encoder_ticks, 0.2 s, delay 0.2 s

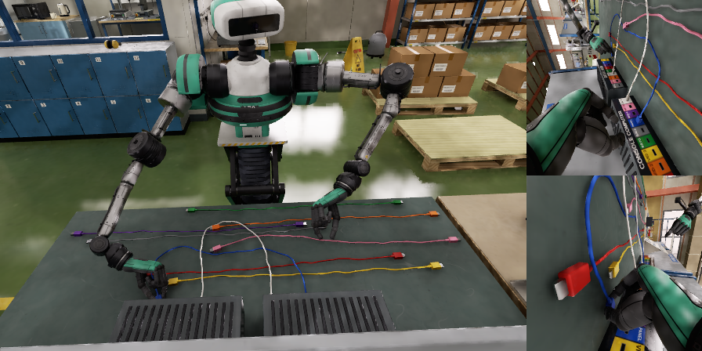R joints 55 31 -59 22 129 -72 -167, 591 -289 13, 64 30 -71, -41 91 1, 4, tips 15 33 124, 15 60 126, 6 44 71, -9 40 63, -21 39 56. L joints 109 69 -139 112 45 4 -28, 504 215 153, 77 -2 -64, 2 100 0, 9, tips 15 -30 124, 15 -64 125, 7 -43 74, -10 -40 66, -22 -39 60. Torso joints 337. Base. Camera 1079 38 795, -81 0 -59, 2 100 -3
2673,2395,1380,2296,3516,1234,147,4,15,33,124,15,60,126,6,44,71,-9,40,63,-21,39,56,3283,2829,468,3321,2564,2088,1734,9,15,-30,124,15,-64,125,7,-43,74,-10,-40,66,-22,-39,60,337,0,0,2048

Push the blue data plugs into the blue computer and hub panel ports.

2611,2500,1390,2521,3516,1337,247,0,18,62,112,22,28,111,6,44,66,-10,40,59,-21,40,53,3283,2831,469,3324,2564,2086,1733,9,15,-30,124,15,-64,125,6,-43,74,-10,-40,65,-21,-39,60,337,0,0,2048
